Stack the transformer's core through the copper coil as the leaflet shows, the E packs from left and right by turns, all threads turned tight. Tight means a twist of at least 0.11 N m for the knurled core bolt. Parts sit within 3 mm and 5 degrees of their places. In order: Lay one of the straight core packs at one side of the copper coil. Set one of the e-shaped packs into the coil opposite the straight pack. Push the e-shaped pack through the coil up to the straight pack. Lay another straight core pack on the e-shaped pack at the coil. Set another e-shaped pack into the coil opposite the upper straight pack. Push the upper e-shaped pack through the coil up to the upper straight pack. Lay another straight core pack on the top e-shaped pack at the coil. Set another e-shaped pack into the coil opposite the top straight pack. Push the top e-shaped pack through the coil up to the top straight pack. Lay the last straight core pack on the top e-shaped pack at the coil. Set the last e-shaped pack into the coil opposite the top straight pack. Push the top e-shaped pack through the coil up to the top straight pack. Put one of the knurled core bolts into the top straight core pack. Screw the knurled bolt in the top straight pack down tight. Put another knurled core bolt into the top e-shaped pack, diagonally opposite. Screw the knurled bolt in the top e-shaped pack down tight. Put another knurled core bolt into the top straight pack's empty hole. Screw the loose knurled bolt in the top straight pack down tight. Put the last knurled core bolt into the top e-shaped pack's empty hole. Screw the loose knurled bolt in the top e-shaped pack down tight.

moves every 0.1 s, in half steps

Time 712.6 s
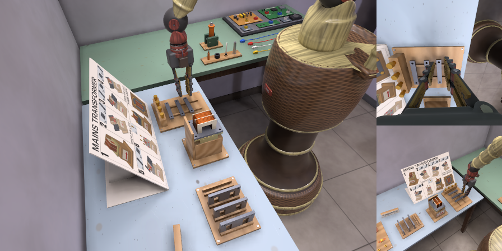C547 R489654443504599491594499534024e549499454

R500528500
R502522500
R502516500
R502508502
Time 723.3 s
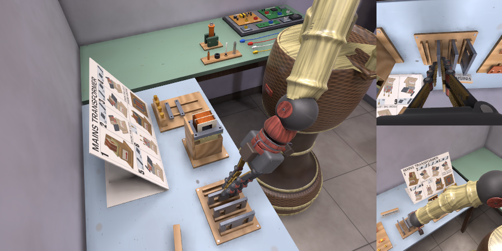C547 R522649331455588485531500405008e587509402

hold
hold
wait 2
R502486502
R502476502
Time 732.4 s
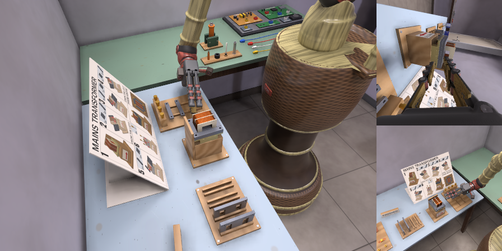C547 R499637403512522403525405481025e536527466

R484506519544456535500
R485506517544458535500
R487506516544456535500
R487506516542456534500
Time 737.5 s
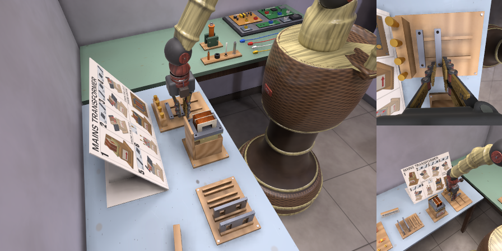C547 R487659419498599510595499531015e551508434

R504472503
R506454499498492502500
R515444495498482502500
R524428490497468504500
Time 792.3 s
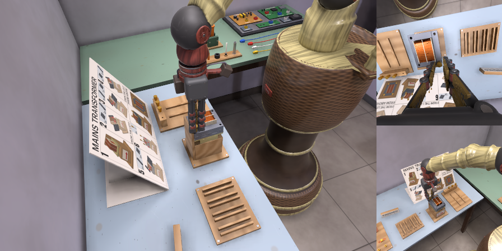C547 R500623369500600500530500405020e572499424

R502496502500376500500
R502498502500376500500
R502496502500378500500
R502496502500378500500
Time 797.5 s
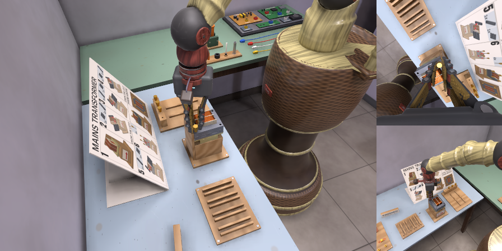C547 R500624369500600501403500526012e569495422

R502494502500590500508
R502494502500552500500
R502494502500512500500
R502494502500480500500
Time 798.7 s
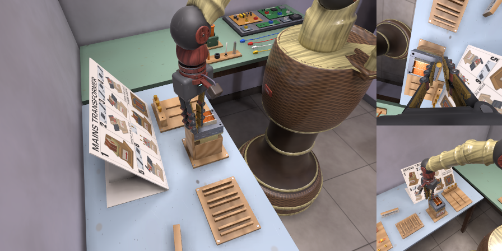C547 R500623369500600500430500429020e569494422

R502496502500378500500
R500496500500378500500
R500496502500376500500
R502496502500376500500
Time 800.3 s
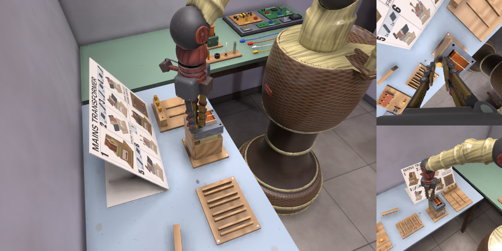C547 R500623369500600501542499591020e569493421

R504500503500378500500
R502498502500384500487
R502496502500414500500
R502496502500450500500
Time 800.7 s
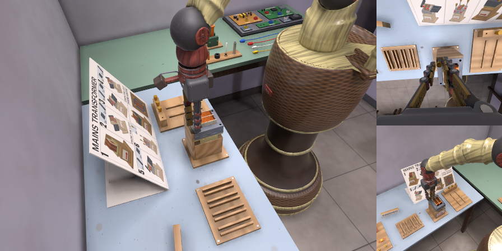C547 R500624369500600501467499594020e568493421

R502496502500478500500
hold
Re514540511
Re514540513
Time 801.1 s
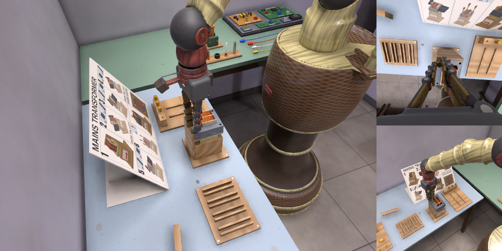C547 R500624369501600501458499591013e568493421

Re514540513
Re514540513
Re514540513
Re514540513
Re514540513
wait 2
R502496502498548500500
R502496502498598500500
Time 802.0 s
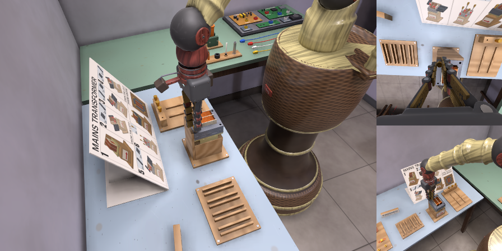C547 R500624369501600501468499595012e568493421

R502496502500624500500
R502496502500624500500
R502496502500624500500
R502496502500626500500
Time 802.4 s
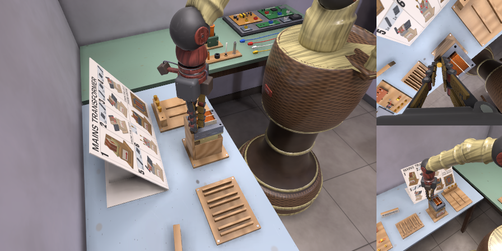C547 R500624369501600500552500585012e568492421

R502496502500626500500
R502496502500624500500
R504496503500624500500
R504494503500626500500
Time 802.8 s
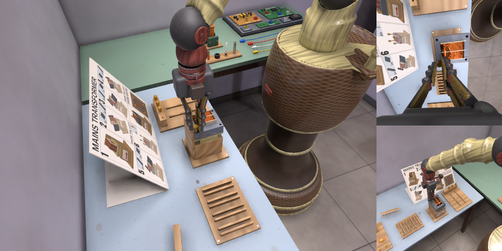C547 R500624369500600500599500514012e568492421

R504494503500626500500
R504494503500624500500
R504494503500624500500
R504494503500626500500
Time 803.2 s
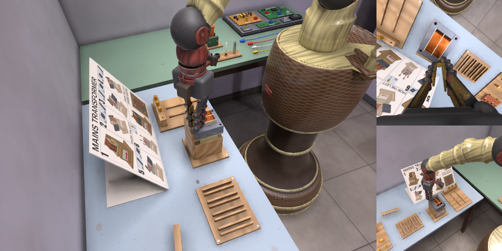C547 R500624369500600500574500432012e568492421

R504494501500626500500
R502494500500624500500
R502494500498624500500
R502494500498626500500
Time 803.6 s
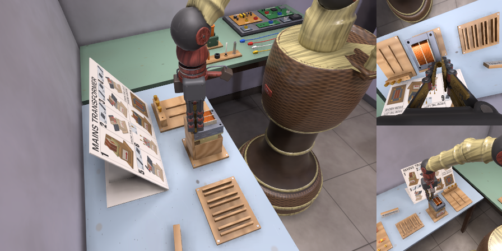C547 R500624370500600501495501400012e568492421

R502494500500626500500
R502494500500624500500
R502494500500624500500
R502494500500626502500
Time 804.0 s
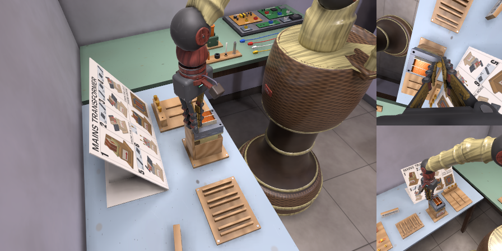C547 R500624370500600501419501441012e568492420

R502494500500626502500
R502494500498624502500
R502494502498624502500
R502494502500620500510
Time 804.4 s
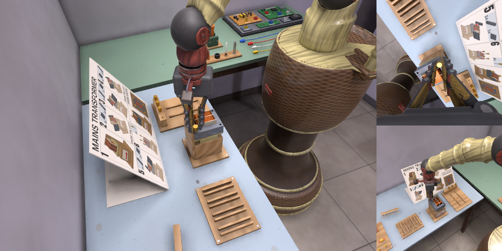C547 R500624369500600501403500525012e568491420

R502494502500590500508
R502494502500552500500
R502494502500514502500
R502498502500482500500
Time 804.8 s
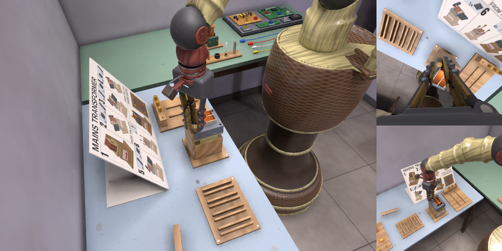C547 R500623369500600501422500563021e568491420

R502496502500436500500
R502494502500398500500
R502494502500380500500
R502494502500378500500
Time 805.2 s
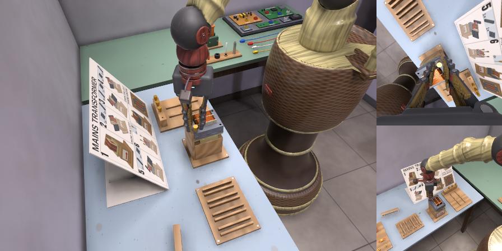C547 R500623369500600501400500507020e568491420

R502496502500376500500
R502496502498376500500
R502496502500376500500
R500496502500378500500
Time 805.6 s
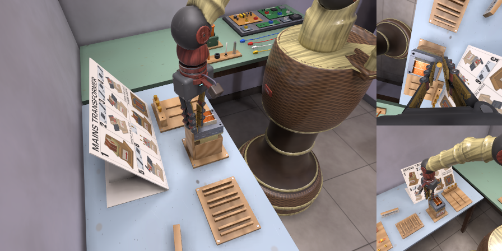C547 R500623369500600500430500428020e568491420

R502496502500378500500
R502496502500376500500
R502496502500376500500
R502496502500376500500
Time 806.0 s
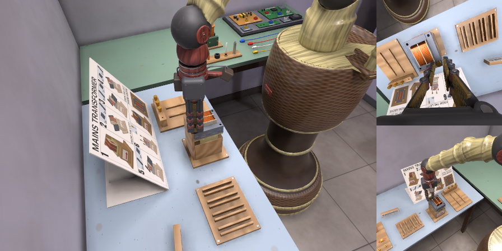C547 R500623369500600500510500401020e568490420

R501498504500378498500
R501498504500378500500
R502498502500376500500
R504496503500376500500
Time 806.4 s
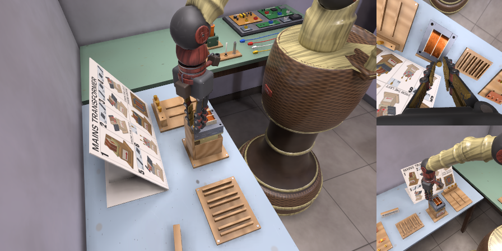C547 R500623369500600500582500443020e567490420

R502496502500376500500
R502496502500378500500
R502496502500378500500
R502496502500376500500
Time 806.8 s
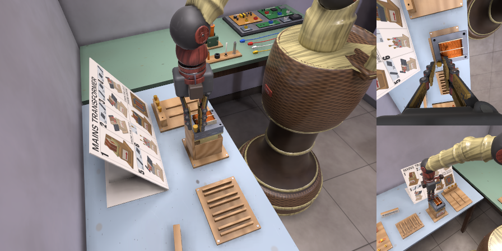C547 R500623369501600500597499526020e567490420

R502496502500376500500
R502498502500376500500
R502498502498376500500
R502500502498378500500
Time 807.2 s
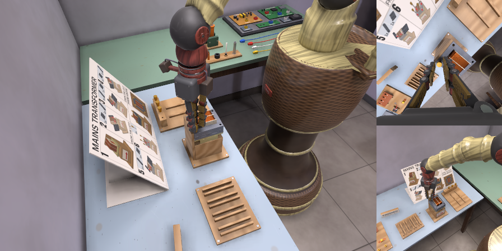C547 R500623369501600501541499591020e567490420

R502498502500378500500
R504498503500382500487
R502496502500414500500
R502496502500450500500
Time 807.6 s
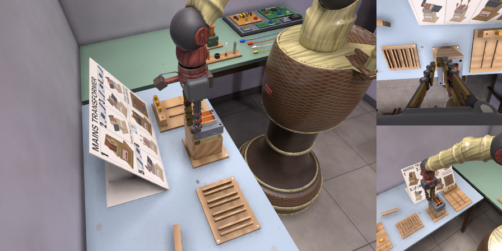C547 R500624369501600501466499594020e567490420

R502496502500478500500
hold
Re505522505
hold
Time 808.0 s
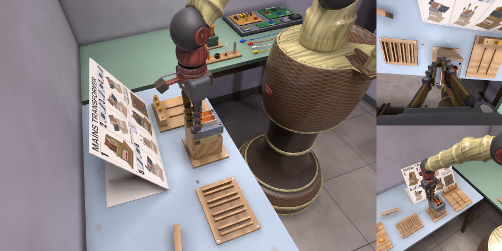C547 R500624369501600501457499590012e567491420

hold
Re500514502
hold
hold
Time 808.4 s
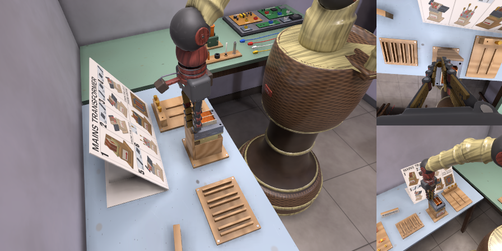C547 R500624369501600501457499590012e568492420

hold
R502496502500550500500
R502496502500598500500
R502496502500624502500
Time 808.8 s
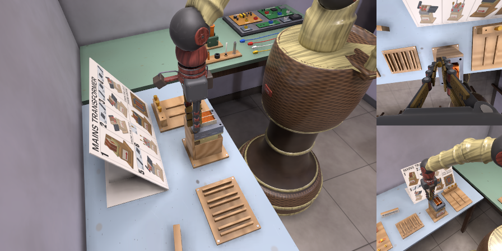C547 R500624369501600501489499599012e568492420

R502496502500624502500
R504496503500626500500
R504496503500626500500
R504496503500626500500
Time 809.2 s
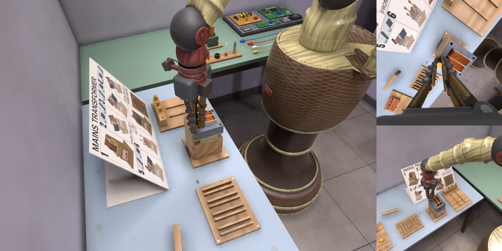C547 R500624369500600501570499572012e568492420

R504496503500624500500
R504496503498624500500
R504496503498626500500
R504496503500626500500
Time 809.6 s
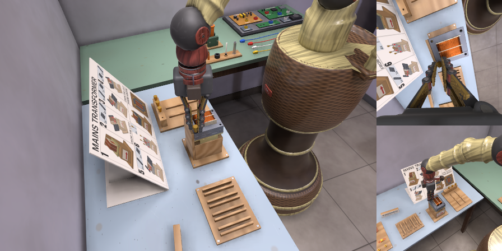C547 R500624369500600500600500492012e568491421

R504496501500626500500
R502496500500624500500
R502496500498624500500
R502496500498626500500
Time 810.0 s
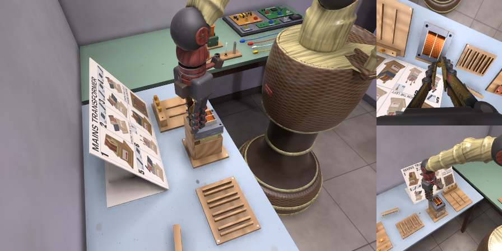C547 R500624370500600501557500418012e568491420

R502496500498626500500
R502496500500626500500
R502496500500626500500
R502496500500626502500
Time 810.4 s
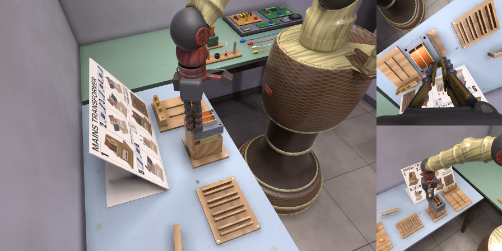C547 R500624370501600501472501404012e567491420

R502496500500624502500
R502496500498624502500
R502496502498624502500
R502496502498626502500
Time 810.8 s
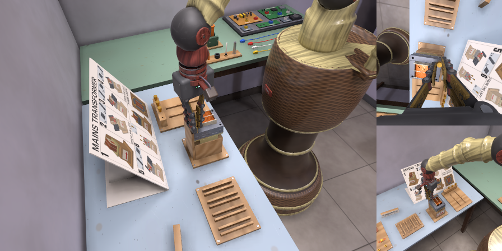C547 R500624369500600501408500460012e567491420

R502496502500626500500
R502496502500626500500
R502496502500620500510
R502496502500590500508
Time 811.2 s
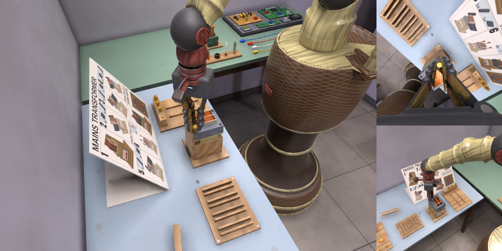C547 R500624369501600501411500545012e567491420

R502494502500552500500
R502494502500512500500
R502494502500480500500
R502496502500436500500
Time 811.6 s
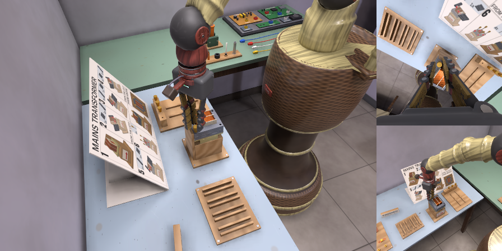C547 R500624369501600501419500559020e567491420

R502494502500400500500
R502494502500382500500
R502494502500378500500
R502496502500376500500
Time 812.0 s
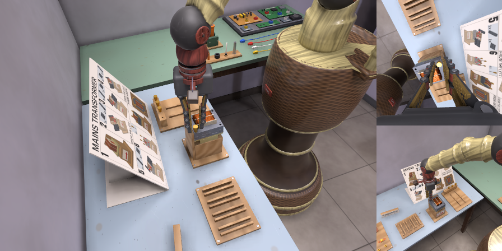C547 R500623369500600501401500486020e567491420

R502496502498376500500
R502498502498376500500
R501496504500378500500
R501496504500378500500
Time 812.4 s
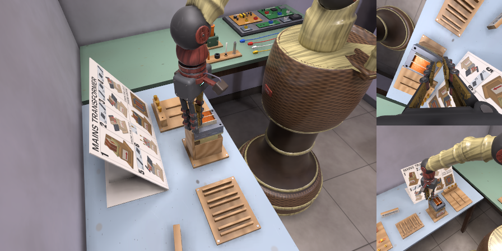C547 R500623369500600500447500415020e567490420

R502496502500376500500
R502498502500376500500
R502496502500376500500
R502496502500376500500
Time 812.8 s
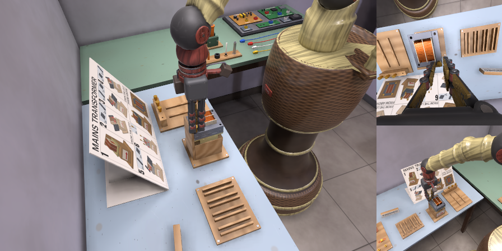C547 R500623369500600500531500405020e567490420

R502496502500376500500
R502496502500378500500
R502496502500378500500
R502496502500376500500
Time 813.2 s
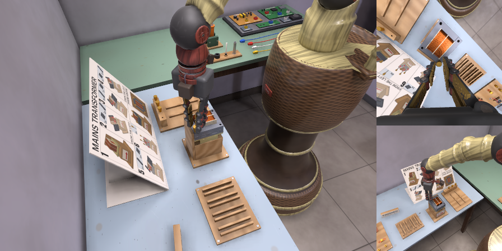C547 R500623369500600500592500462020e567490420

R504498503500376500500
R502496502500376500500
R502496502500378500500
R502496502500378500500
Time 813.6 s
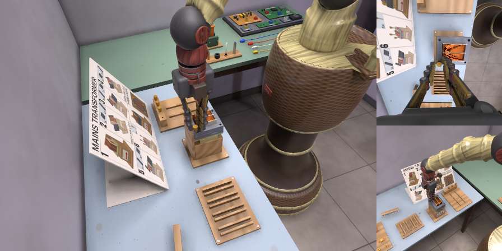C547 R500623369500600501589499546020e567490420

R502498502500376500500
R502498502498376500500
R502500502498376500500
R502500502500378500500
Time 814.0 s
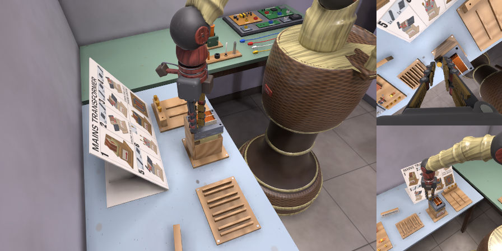C547 R500624369501600500521500598020e567490420

R502498502500384500479
R502496502500414500500
R502496502500450500500
R502496502500478500500
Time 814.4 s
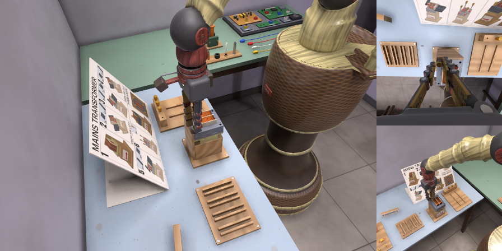C547 R500624369501600501461499592020e567490420

Re507526505
hold
hold
Re506520503
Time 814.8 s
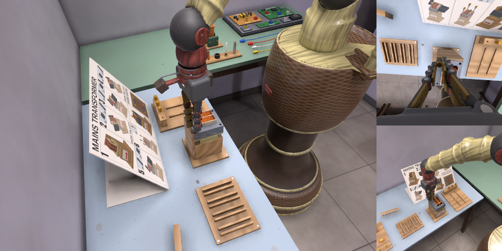C547 R500624369501600501458500591013e567491420

Re506520503
Re504518503
Re502516502
hold
R502496502500508500500
